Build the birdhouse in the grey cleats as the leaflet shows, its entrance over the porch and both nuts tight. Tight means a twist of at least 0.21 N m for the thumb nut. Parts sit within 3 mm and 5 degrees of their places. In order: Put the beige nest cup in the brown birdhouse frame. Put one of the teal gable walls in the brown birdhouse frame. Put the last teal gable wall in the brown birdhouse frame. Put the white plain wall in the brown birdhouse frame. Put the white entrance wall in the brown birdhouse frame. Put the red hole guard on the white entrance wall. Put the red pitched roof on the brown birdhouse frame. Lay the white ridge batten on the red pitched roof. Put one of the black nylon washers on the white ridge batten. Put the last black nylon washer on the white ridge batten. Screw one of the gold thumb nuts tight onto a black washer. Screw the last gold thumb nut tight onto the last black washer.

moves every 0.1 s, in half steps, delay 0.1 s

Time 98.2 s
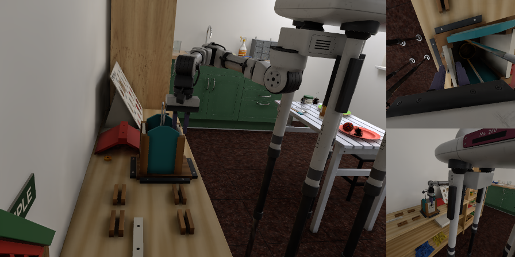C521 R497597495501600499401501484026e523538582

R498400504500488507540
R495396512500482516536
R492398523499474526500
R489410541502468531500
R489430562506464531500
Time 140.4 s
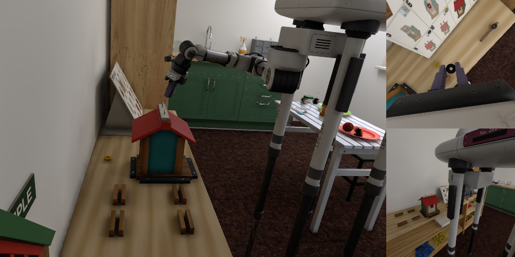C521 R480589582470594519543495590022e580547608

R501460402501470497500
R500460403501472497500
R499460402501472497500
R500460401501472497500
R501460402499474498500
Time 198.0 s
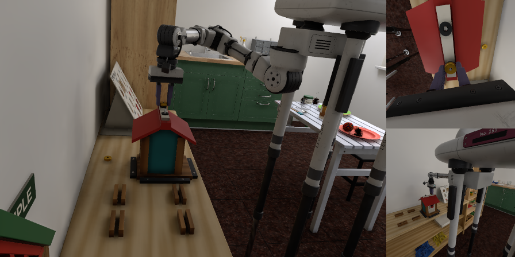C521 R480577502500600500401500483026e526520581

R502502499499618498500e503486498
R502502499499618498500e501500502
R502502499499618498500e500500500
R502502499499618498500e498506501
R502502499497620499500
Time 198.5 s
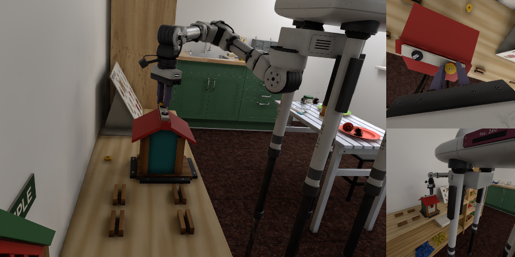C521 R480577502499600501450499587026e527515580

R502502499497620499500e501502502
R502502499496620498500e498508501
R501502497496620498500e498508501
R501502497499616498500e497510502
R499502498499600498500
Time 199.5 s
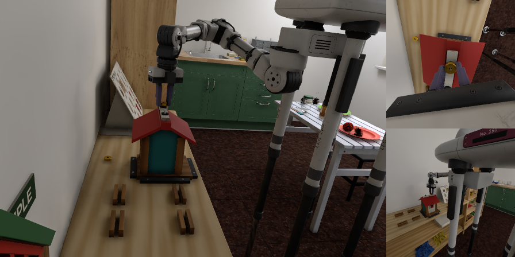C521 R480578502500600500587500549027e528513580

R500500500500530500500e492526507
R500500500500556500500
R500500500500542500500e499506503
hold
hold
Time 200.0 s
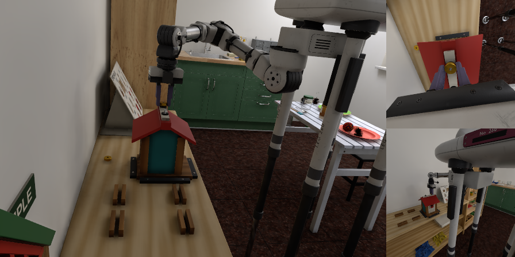C521 R480578502500600500597500525026e527516580

hold
R500500500500500500510
hold
hold
hold
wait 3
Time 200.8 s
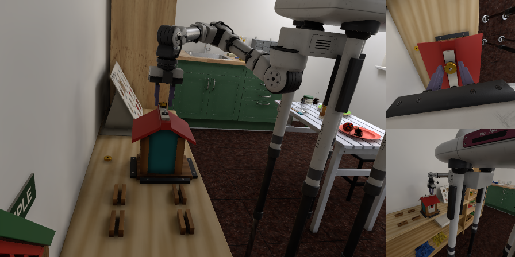C521 R480578502500600500597500524036e527516580

hold
R500470500500498500540
R500438500499490503540
R494412501499468510528
R487400501501446518500
R476406498503432526500
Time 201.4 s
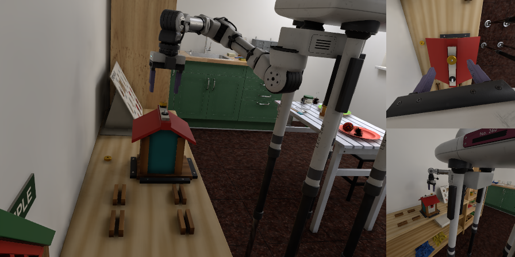C521 R479563502495600499591505540076e529512580

R464422498506428531500
R450454497510428529500
R442488496515430526500
R442516496517428522500
R450530497521424520500
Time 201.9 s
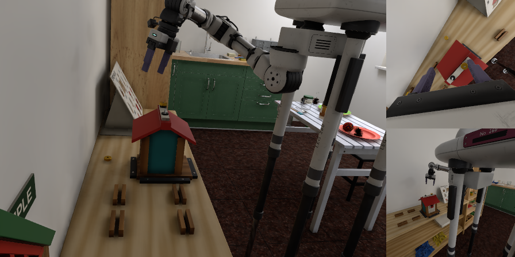C521 R468550501472596497543516589078e529511580

R457538497523424517500
R463540496526424513500
R466540497528424509500
R467542498530424508500
R468542500529424506500
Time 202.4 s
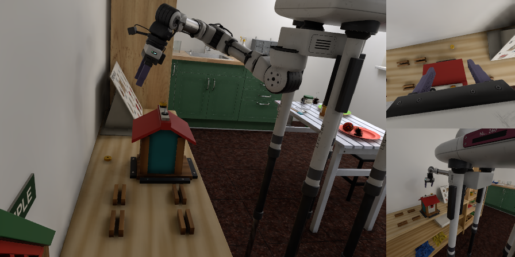C521 R457560501464593495472494596078e525519580

R469544499530422504500e481530490
R470546496530422499500
R468548497528424493500
R467550498527424487500
R467556498524424482500
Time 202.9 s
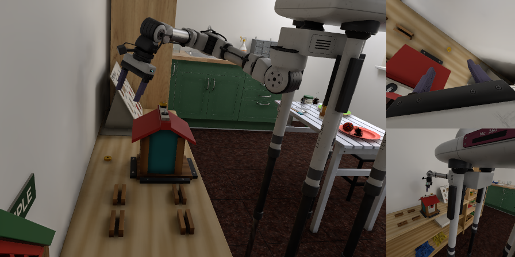C521 R448573500470595496416476548078e519526576

R464562498521426476500
R461570500516428472500
R464584498512430472500
R471598498508436477500
R483606498503460489500
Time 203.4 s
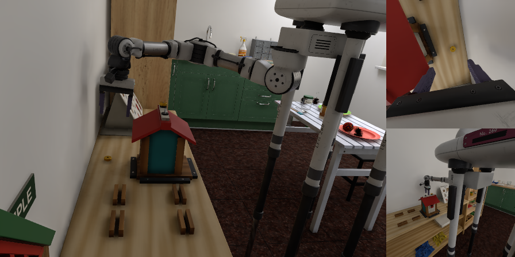C521 R439593500497600499402497480078e508535563

R493608500
R500602500
R502592499
R500570500
R500546500500500500500
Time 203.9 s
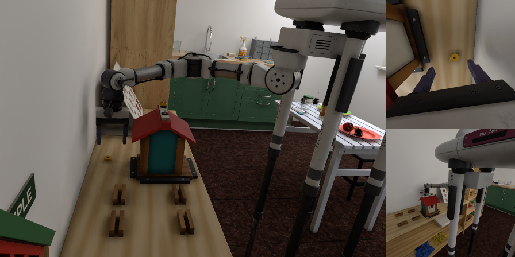C521 R437622500500600500405500469078e505551559

R500524500
R500512500
R500504500
hold
hold
hold
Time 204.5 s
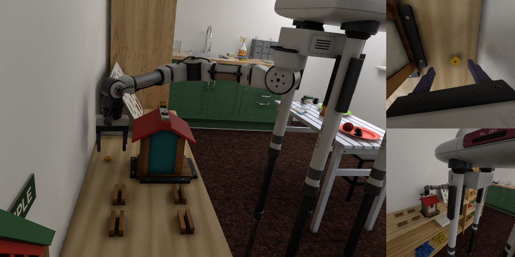C521 R437625500500600500405500469078e505553558

R501514502
R504526502
R504530502
R501528502
R500528500e500520496
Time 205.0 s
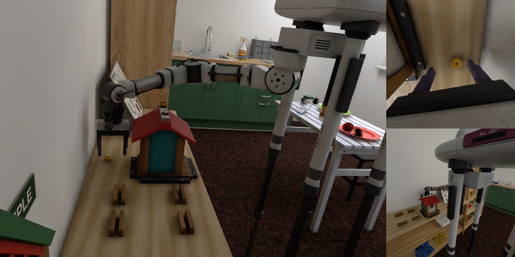C521 R438630500500600500405500469078e506555559

R502526499e500520496
hold
R500504500
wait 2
R500500500500500500460
R500500500500500500460
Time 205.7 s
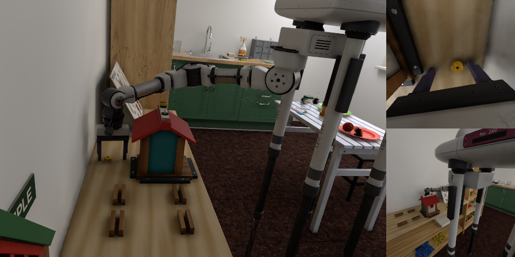C521 R438635500500600500405500469078e506558558

R500500500500500500460
hold
R500500500500500500460
R500500500500500500460
R500500500500500500460
R500500500500500500469
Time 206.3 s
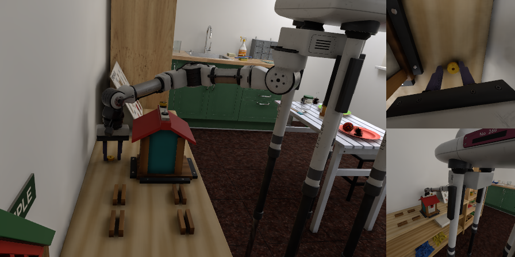C521 R438635500500600500405500469031e506558558

hold
hold
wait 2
R500470500
R501436502
R501410502
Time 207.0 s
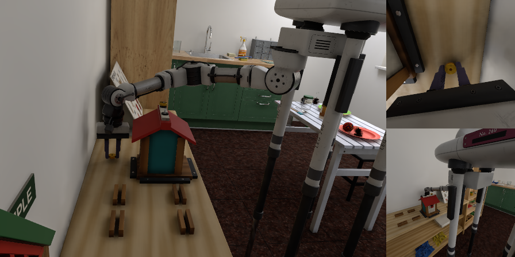C521 R438630500500600500405500469026e506557558

R500396500
R500390500
R503390501501496502500
R517398493502478511500
R530406485500460521500
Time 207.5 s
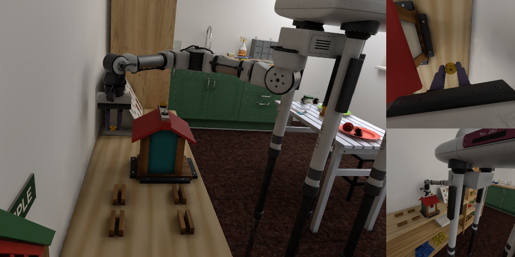C521 R438602500498600500406498466026e506542561

R545420478501446530500
R555430475504434535500e540470553
R557440474509428532500
R553446476514424524500
R551450477519422512500
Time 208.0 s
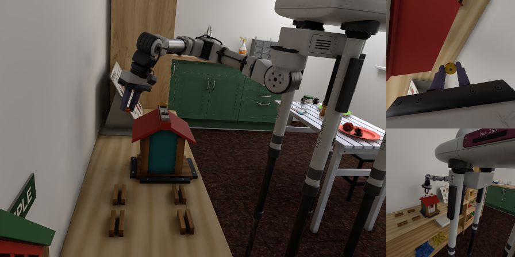C521 R452582494472596495444479420026e515531573

R554452478522424501500
R557454479523424491500
R562454480522424483500
R574452476520428475500
R582454474519434468500
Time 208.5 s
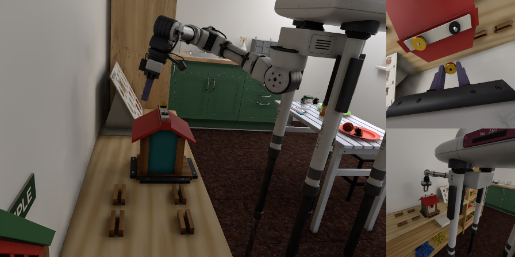C521 R468569488481598495512497401026e518523573

R574470476515448473500
R560492479508464482500
R539516487503478489500
R518530494500488493500
R505534497501494497500
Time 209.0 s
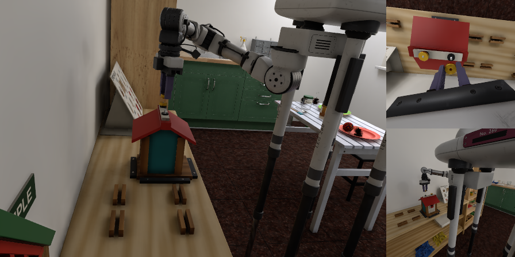C521 R483567482500600500549500413026e514522567

R501530497
R500520500500500500500
R498512501
hold
hold
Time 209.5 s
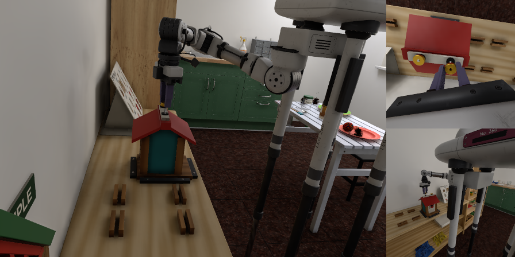C521 R483572482500600500550500413026e513524568

hold
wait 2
R503502501
R505504501500502500500
R503506501
R500506500
